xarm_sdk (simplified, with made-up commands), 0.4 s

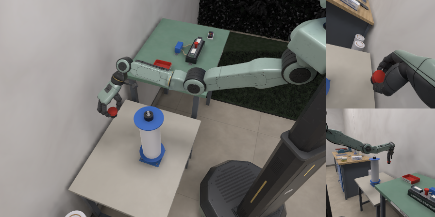R 495 655 308, 0 0 -100, -22 98 0, 42, tips 20 25 149, 31 85 150, 8 86 150, -13 51 68. Base. Camera -367 730 1300, 59 -25 -77, -40 -91 -2
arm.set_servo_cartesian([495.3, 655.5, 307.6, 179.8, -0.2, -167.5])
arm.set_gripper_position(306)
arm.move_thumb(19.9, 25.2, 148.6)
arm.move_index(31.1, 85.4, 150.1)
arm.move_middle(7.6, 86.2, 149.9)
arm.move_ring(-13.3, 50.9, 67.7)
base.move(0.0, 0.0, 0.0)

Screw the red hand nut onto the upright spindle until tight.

arm.set_servo_cartesian([495.5, 656.1, 342.8, 179.8, -0.2, -167.4])
arm.set_gripper_position(198)
arm.move_thumb(21.9, 62.2, 136.6)
arm.move_index(28.1, 65.4, 144.1)
arm.move_middle(7.0, 66.3, 142.9)
arm.move_ring(-14.3, 51.8, 66.8)
base.move(-0.2, 0.0, 0.0)
